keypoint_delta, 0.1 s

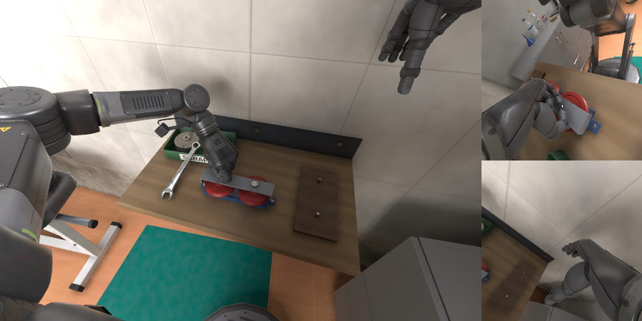R 248 152 341, 0 100 0, 24 0 97, 96, tips 15 -12 123, 21 106 124, 4 106 125, -13 107 122, -28 104 102. L -69 474 377, 0 100 0, -66 0 75, 5, tips 17 -33 106, 18 -61 108, 7 -45 63, -10 -43 56, -22 -42 51. Base. Head 14 46. Camera 1415, -1 73 68, 100 2 0

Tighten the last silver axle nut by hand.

R500500500 L501500497511500502485501500t501496498i501506497m500500500r500500500l501500500 B500500500
